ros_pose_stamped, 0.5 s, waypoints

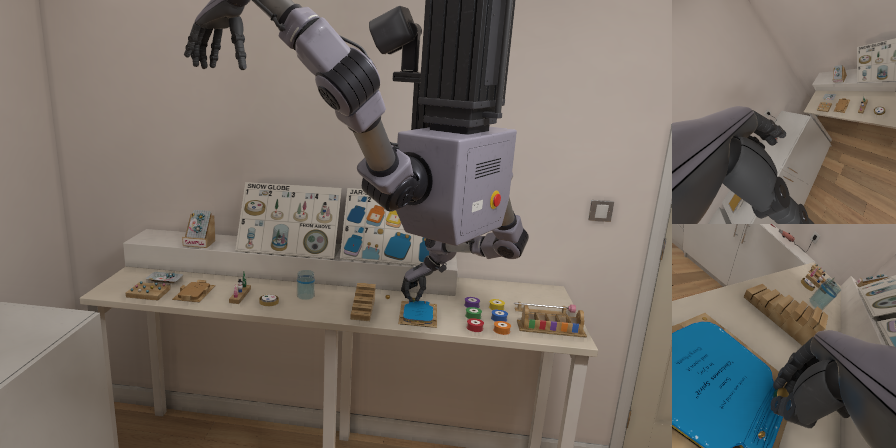R 379 -426 895, -2 0 -100, 80 60 -2, 9, tips 14 36 124, 21 58 125, 5 60 125, -12 42 56, -28 40 51. L 293 484 1753, 0 0 -100, -100 0 0, 96, tips 15 12 123, 26 -105 124, 5 -106 125, -16 -106 122, -40 -102 103. Base. Camera -720 1244 1783, 64 -71 -29, -74 -67 2
right_pose: {position: {x: 0.3791, y: -0.4260, z: 0.8949}, orientation: {x: -0.446, y: -0.895, z: 0.005, w: 0.009}}
right_gripper: {position: 0.0085}
right_thumb: {thumb_x: 0.0144, thumb_y: 0.0355, thumb_z: 0.1240}
right_index: {index_x: 0.0214, index_y: 0.0579, index_z: 0.1252}
right_middle: {middle_x: 0.0050, middle_y: 0.0601, middle_z: 0.1248}
right_ring: {ring_x: -0.0117, ring_y: 0.0422, ring_z: 0.0560}
right_little: {little_x: -0.0276, little_y: 0.0397, little_z: 0.0510}
left_pose: {position: {x: 0.2930, y: 0.4836, z: 1.7531}, orientation: {x: 0.707, y: -0.707, z: 0.001, w: 0.000}}
left_gripper: {position: 0.0960}
left_thumb: {thumb_x: 0.0150, thumb_y: 0.0120, thumb_z: 0.1231}
left_index: {index_x: 0.0259, index_y: -0.1054, index_z: 0.1244}
left_middle: {middle_x: 0.0050, middle_y: -0.1062, middle_z: 0.1253}
left_ring: {ring_x: -0.0161, ring_y: -0.1064, ring_z: 0.1217}
left_little: {little_x: -0.0397, little_y: -0.1020, little_z: 0.1032}
base: {forward: 0.0000, left: 0.0000, turn_left: 0.000}

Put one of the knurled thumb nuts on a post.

right_pose: {position: {x: 0.3816, y: -0.4270, z: 0.8942}, orientation: {x: -0.821, y: -0.572, z: 0.004, w: 0.003}}
right_gripper: {position: 0.0000}
right_thumb: {thumb_x: 0.0167, thumb_y: 0.0541, thumb_z: 0.1171}
right_index: {index_x: 0.0205, index_y: 0.0478, index_z: 0.1215}
right_middle: {middle_x: 0.0050, middle_y: 0.0498, middle_z: 0.1203}
right_ring: {ring_x: -0.0116, ring_y: 0.0422, ring_z: 0.0560}
right_little: {little_x: -0.0273, little_y: 0.0394, little_z: 0.0514}
left_pose: {position: {x: 0.2931, y: 0.4835, z: 1.7531}, orientation: {x: 0.707, y: -0.707, z: 0.000, w: 0.000}}
left_thumb: {thumb_x: 0.0150, thumb_y: 0.0119, thumb_z: 0.1231}
base: {forward: -0.0002, left: 0.0000, turn_left: 0.000}
